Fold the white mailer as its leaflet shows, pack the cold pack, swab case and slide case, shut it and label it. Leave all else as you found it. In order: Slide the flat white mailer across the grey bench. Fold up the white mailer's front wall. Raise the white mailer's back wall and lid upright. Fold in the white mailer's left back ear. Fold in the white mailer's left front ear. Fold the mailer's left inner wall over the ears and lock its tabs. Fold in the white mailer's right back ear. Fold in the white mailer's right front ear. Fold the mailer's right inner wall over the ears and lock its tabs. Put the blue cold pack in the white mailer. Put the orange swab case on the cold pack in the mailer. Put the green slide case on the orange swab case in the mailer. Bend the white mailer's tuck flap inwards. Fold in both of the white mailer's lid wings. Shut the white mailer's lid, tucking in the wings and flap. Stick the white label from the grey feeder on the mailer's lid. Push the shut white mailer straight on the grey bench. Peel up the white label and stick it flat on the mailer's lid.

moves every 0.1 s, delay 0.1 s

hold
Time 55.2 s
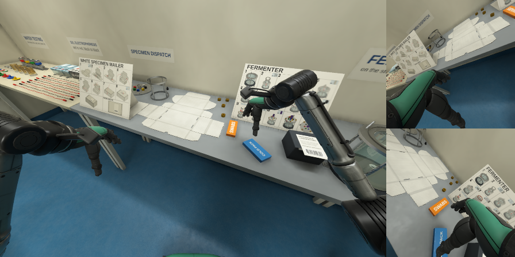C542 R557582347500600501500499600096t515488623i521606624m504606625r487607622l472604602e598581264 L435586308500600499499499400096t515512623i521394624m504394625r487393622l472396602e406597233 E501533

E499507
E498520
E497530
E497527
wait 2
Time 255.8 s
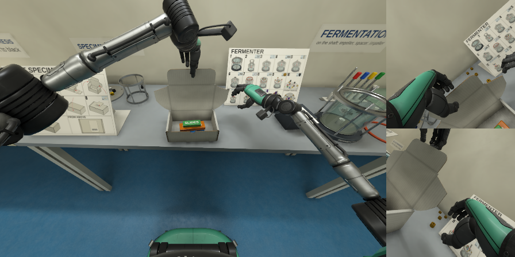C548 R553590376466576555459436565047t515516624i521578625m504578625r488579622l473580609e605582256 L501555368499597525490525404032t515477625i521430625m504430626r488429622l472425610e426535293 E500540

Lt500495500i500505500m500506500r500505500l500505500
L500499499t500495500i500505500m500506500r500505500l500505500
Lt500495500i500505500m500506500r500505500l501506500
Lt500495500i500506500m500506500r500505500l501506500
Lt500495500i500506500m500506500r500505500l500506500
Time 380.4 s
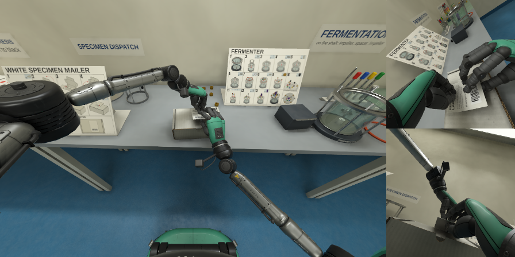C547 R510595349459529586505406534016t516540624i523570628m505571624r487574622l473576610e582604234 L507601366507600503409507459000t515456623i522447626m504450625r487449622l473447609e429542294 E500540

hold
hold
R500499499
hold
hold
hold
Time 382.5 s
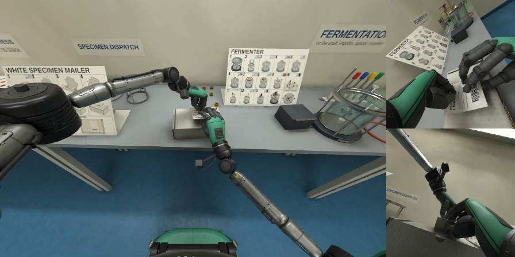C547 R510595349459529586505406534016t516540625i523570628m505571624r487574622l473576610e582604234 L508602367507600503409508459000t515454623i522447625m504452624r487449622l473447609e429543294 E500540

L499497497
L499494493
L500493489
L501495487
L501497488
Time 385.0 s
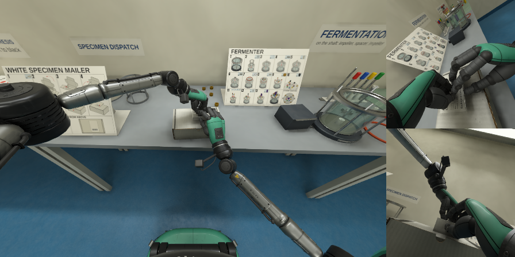C547 R510595349459529586505406534019t516540624i522573628m505573625r487574622l473576610e582604234 L508602361507600503409508459000t515454623i521447625m504451624r487449622l473447609e424542292 E500540

Ri500503499m500501500
Ri500503500
Ri500503499
R500500498
R501500496i500502499 L499506500
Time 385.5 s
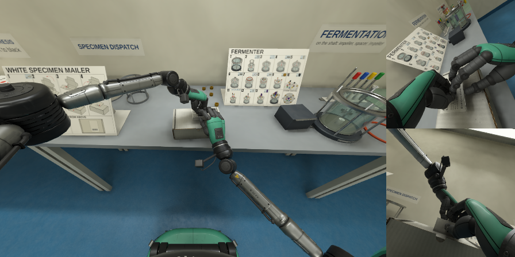C547 R510595349459529586505406534021t516540624i521578627m504574625r487574622l473576610e582604234 L508602361507600503409508459000t515454623i521447625m504452624r487449622l473447609e424542293 E500540

R501501496i500499499
R501501496i500498499
R501500496i500497499
R501500496i500497499
R501500496
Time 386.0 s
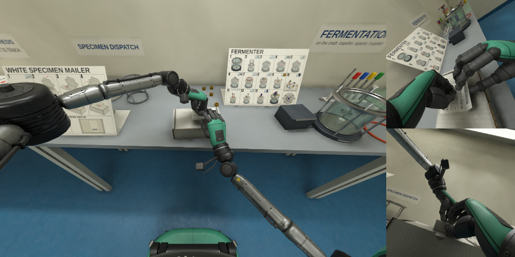C547 R511595346459529586505406534020t516540624i521576626m504574625r487574622l473576610e583604232 L508602361507600503409508459000t515454623i521447625m504452624r487449622l473447609e424542293 E500540

R500500495i500498500
R500500495
R501500496e500501495
R501500496e500501495
R501501496e501500495
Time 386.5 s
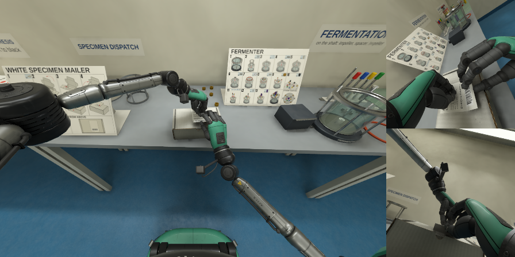C547 R511594343459529586505406534019t516540624i521574625m504574625r487574622l473576610e584604229 L508602361507600503409508459000t515454623i521447625m504452624r487449622l473447609e424542293 E500540

R501501496
R501500496
R500500495
R500501496
R500501498
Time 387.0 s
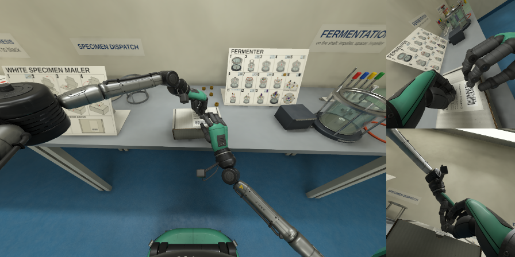C547 R511595341459529586505406534019t516540624i521574625m504574625r487574622l473576610e585604227 L508602361507600503409508459000t515454623i521447625m504452624r487449622l473447609e424542293 E500540

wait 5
R500500502
hold
hold
hold
R502498497t499487500i500494500m500493500r500494500l499494500 L499498500
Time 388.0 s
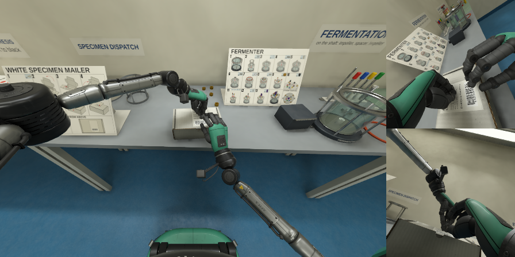C547 R511595340459529586505406534019t516540624i521574625m504574625r487574622l473576610e585604226 L508602361507600503409508459000t515454623i521447625m504452624r487449622l473447609e424542293 E500540

R503496493 L500491500
R504493489 L504488505
R506492487499500499500 L508491510
R511491490497499498500t500498500 L510498512
R515492495495498496500 L510503511
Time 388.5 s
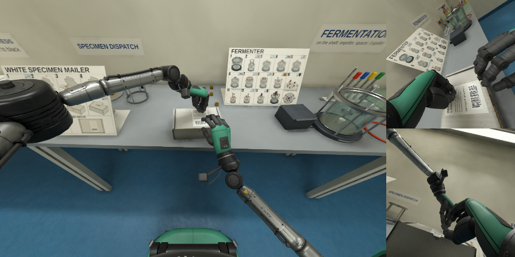C548 R513592336459530586505406535025t515527624i521568625m504567625r488568622l472570610e587603221 L510598363507600503409507459000t515454623i521447626m504451625r487449622l473447609e427541293 E500540

R517494499493498495500e494501481 L506506507
R517494500493498495500e502498489 L501508503
R516492500494498495500e527488506 L499508500t501496499i499505498m500501499
R518492502493497494500e553472523 L499506500t500501500i500502499m500499500
R521494503491497493500 L500505500
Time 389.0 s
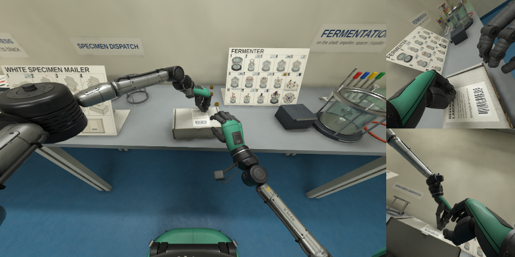C548 R522588335459543581495411545026t515526624i521568625m504567625r488568621l472570610e592600216 L512601366507600503409507459000t515454623i521447626m504451625r487449622l473447609e432543294 E500540

R523495503490498493500 Lt501497499i500505499m500501500
R522495503490498493500 L500502500t501491497i499507498m500502500
R522494503490497493500 L500496500t501489496i499508497m500503499
R522493503490497493500 L496491500
R522492502491497493500 L488489499t502490496
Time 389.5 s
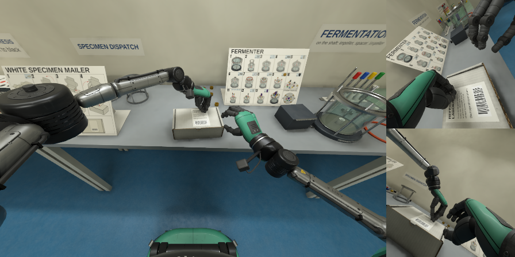C548 R533586335462561569481422559026t515526624i521568625m504567625r488568621l472570610e619576230 L512601366507600503409507459000t515454623i522447626m504451625r487449622l473447609e432543294 E500540

R521492501491497493500 L480494498
R520493502491498493500 L477500498e483497496
R521493503491498493500 L480505499
R522494503490497493500 L490508500
R522494502490497493500 L498510499t501492497i498507497m501502499
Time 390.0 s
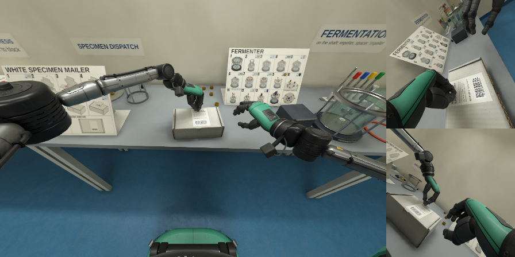C548 R545583336469577556468436570026t515526624i521568625m504567625r488568621l472570610e629550234 L503599365507600503409507459000t515454623i522447626m504451625r487449622l473447609e424541292 E500540

R521493502491498494500 L501508499t500501500i499502499m500499500
R519493502492498494500 L500505500
R515495502493498495500 L500505500t501499499i500503499
R512497502494498496500 L500502500t501493498i500506498m500501500
R509498501495498497500 L500496500t502489496i499508497m501503499
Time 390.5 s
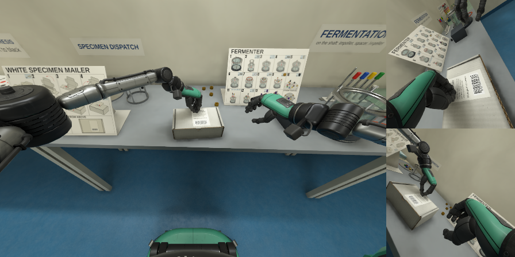C547 R556580338476587543459451577026t515526624i521568625m504567625r488568621l472570610e630539234 L502602365507600503409508459000t515455623i521447625m504451624r487449622l473447609e424543292 E500540

R506498501497499498500 L500491496
L501490487
R500499499 L501494480
L501499478
L501504481
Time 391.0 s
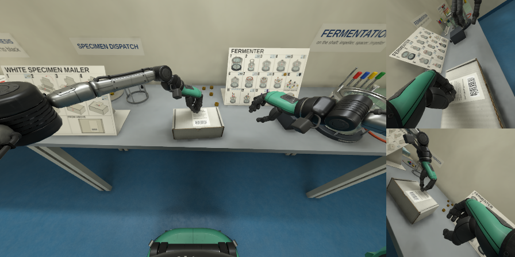C548 R559580337479590537455457579026t515526624i521568625m504567625r488568621l472570610e630538233 L502599361507600503409507459000t515454622i521446626m505451625r487449622l473447609e420541291 E500540

L501509490e495499498
L501510498t501496499i499505498m500501499
L500508501t500501500i500502499m499500500
L500505500t500501500
Lt500497499i500504499
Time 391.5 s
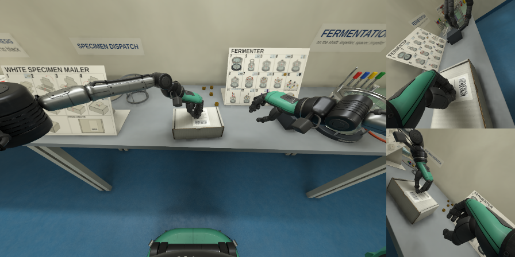C548 R559580337479590537456457579026t515526624i521568625m504567625r488568621l472570610e631538233 L503602355507600503409508459000t515455623i521446625m504451624r487449622l473447609e417540290 E500540

L499502500t501491497i499508498m500502500
L499495500t501490496i499508497m500502499
L503490500t502490497i499509497m501502499
L512489501t502490496
L520495500
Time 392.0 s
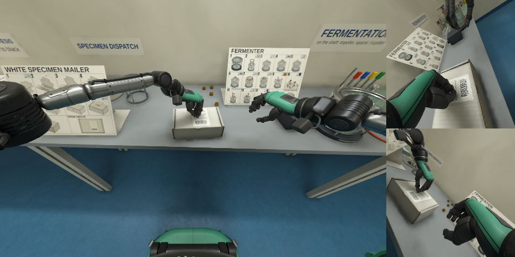C548 R559580337479590537456457579026t515526624i521568625m504567625r488568621l472570610e631538233 L504600355507600503409507459000t515454623i521447626m504451625r487449622l473447609e417540289 E500540

L523500500i499509496
L519504501
L510508501
L502510500t501493497i499508497
L499508500500500500500t500502500i500503499m499500500e501500500
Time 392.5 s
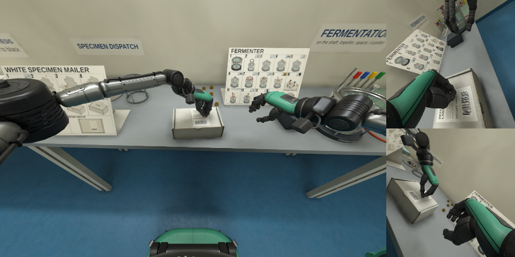C548 R559580337479590537456457579026t515526624i521568625m504567625r488568621l472570610e630538233 L513600356507600503409507459000t515453622i522446626m504451625r487449622l473447609e424540292 E500540

L500505500i500502499
hold
L499502500t500499499i499503499
L499495500t501493498i499505498m500501500
L499490496t501489496i499508497m501502499
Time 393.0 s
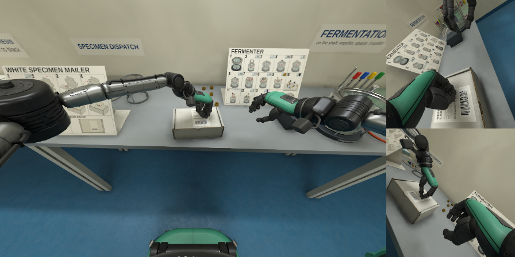C547 R559580337479590537456457579026t515526624i521568625m504567625r488568621l472570610e631538233 L513602356507600503409507459000t515456622i522447625m503451624r487449622l473447609e425540293 E500540

L500490487
L501495480t502490497
L501500478
L501504481
L501508490
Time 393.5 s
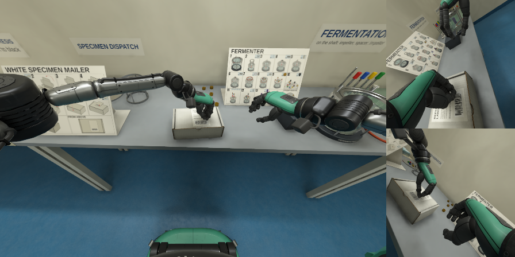C548 R559580337479590537456457579026t515526624i521568625m504567625r488568621l472570610e631538233 L513599349507600503409507459000t515453623i522446626m504451625r487449622l473447609e420537291 E500540

L500510497t501493497i499507497m500502499
L500509500t500502500i499503499m499500500
L500505500i499503499
Lt500500499m500502500r500502500l500501500
L499502501t501496499i499505499m501500500r500501500l499500500e500496500
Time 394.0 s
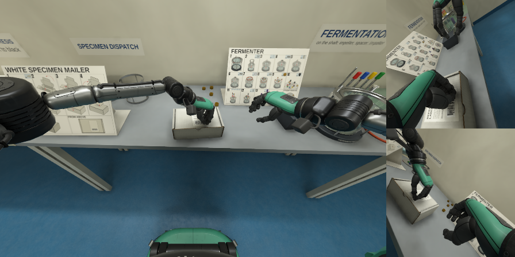C547 R559580337479590537456457579026t515526624i521568625m504567625r488568621l472570610e631538233 L514602346507600503409508459000t515455623i521446626m503451624r487449622l473447609e419539291 E500540

L499495501t501494498i499506498
L496490500t501493498i499507497m500501499r500499500l500499500
L488489499t501492497m500502499
L480494498t501491497i499508497
L477499498t502490497m501503499
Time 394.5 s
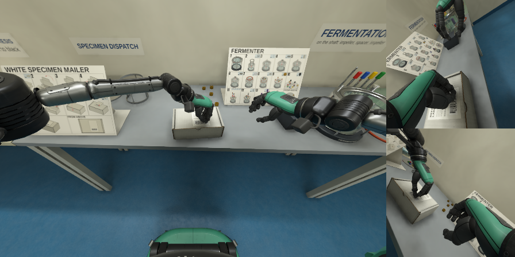C548 R559580337479590537456457579026t515526624i521568625m504567625r488568621l472570610e630538233 L511599346507600503409507459000t515454623i521446626m504451625r487449622l472447609e417536290 E500540

L481504499
L490509500t502492497m500503499
L498510500t500502500i500503499m499500500
L500508500
L500505500
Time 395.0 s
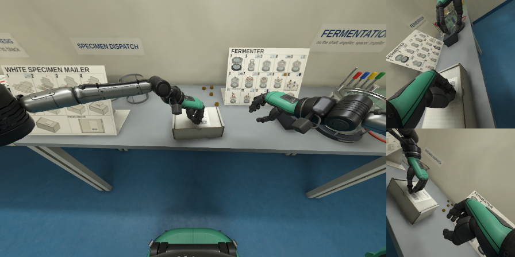C548 R559580337479590537456457579026t515526624i521568625m504567625r488568621l472570610e631538233 L504602346507600502409507459000t515454623i521445626m504451625r487449622l473447609e412538287 E500540

Lt500499499i500504499
Lt501493498i500506498m500501500
Lt501489496i499509497m501502499
hold
Lt502490496
hold
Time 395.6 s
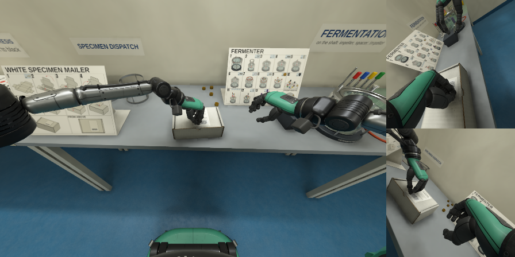C547 R559580337479590537456457579026t515526624i521568625m504567625r488568621l472570610e631538233 L504602346507600503409508459000t515454623i521446626m504451625r487449622l473447609e412539287 E500540

Li499509496
hold
L499502500t501493497i500507497m500500499r500499500l500499500
L499495500t500505500i500497500m499491501r499491501l499492501
L498486499t500521501i501482501m499478503r500486501l500486501e498490499
L496478498500498500500t499529502i501480501m499477502r501482500l500482500
L488478495500495500500i500483499m500484499r501489499l500488500
L475483491500490500500t500511500i499493499m501493498r500490499l501491499
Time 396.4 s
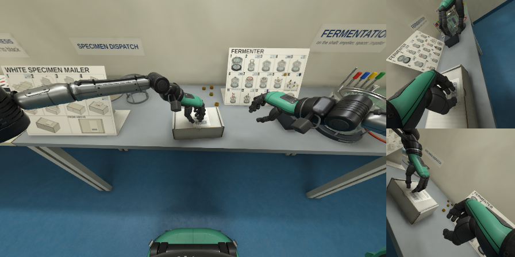C548 R559580337479590537456457579026t515526624i521568625m504567625r488568621l472570610e631538233 L503597345507600503410507458024t515471624i522431627m503432627r487435622l472433610e411535286 E500540

L465487488500485500500r500493500l500494499
L460488487500483500500m500499500
L459489486500483500500t500500501i500501500e469488471
L459489486500483500500
L460490486500483500500
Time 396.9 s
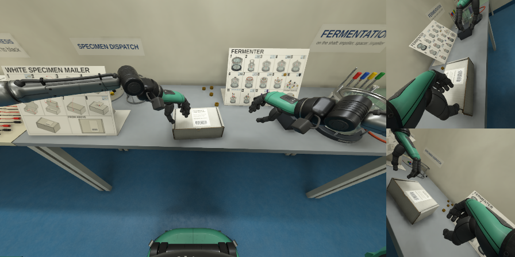C547 R559580337479590537455457579026t515526624i521568625m504567625r488568621l472570610e631538233 L487590340506600505422508438042t515482624i521424626m504425625r488424622l472423609e395529274 E500540

L459490486500483500500
L460490487500484500500
L463490488499485500500
L468492490499487500500
L476494492500490501500
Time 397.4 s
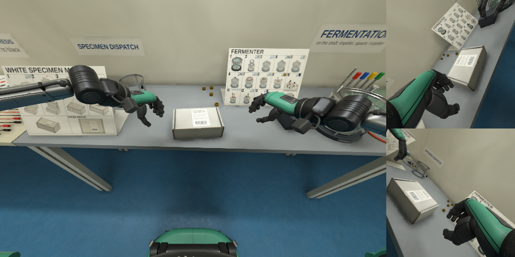C547 R559580337479590537455457579026t515526624i521568625m504567625r488568621l472570610e631538233 L464584332505600507447509415042t515482625i521425626m504425625r488424622l472422609e382530255 E500540

L485496495500493501500
L493498498
hold
hold
hold
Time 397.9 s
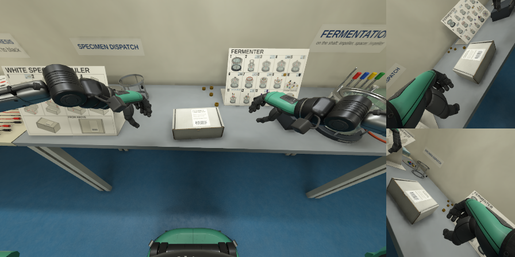C547 R559580337479590537456457579026t515526624i521568625m504567625r488568621l472570610e631538233 L456582329504600508457509410042t515482625i521425626m504425625r488424622l472422609e379531249 E500540

hold
hold
hold
hold
hold
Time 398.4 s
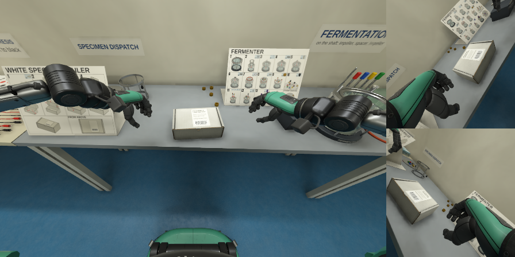C547 R559580337479590537456457579026t515526624i521568625m504567625r488568621l472570610e631538233 L456582329504600508457509410042t515482625i521425626m504425625r488424622l472422609e379531249 E500540

hold
hold
hold
hold
hold
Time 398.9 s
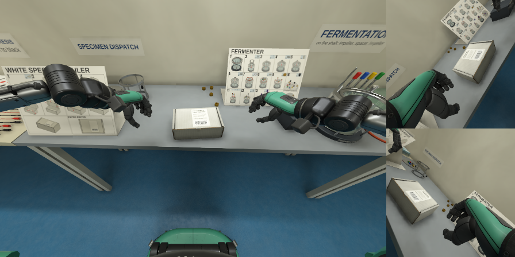C547 R559580337479590537456457579026t515526624i521568625m504567625r488568621l472570610e631538233 L456582329504600508457509410042t515482625i521425626m504425625r488424622l472422609e379531249 E500540

done
